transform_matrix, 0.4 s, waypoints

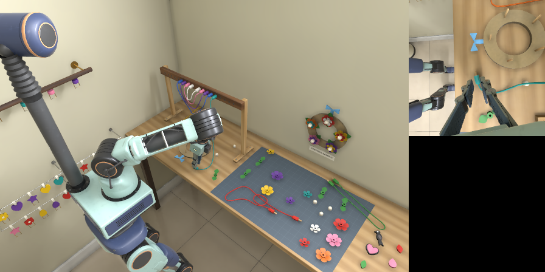R 443 47 53, -5 25 -97, 97 23 1, 21. Base. Camera -221 -787 1123, 50 57 -65, 71 -70 -7
matrix: -0.221 0.974 -0.052 0.443 0.941 0.227 0.252 0.047 0.257 0.007 -0.966 0.053; gripper: 0.021
base: 0.000 0.000 0.000

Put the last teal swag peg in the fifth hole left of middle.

matrix: -0.174 0.984 -0.041 0.443 0.951 0.179 0.254 0.047 0.257 0.005 -0.966 0.019
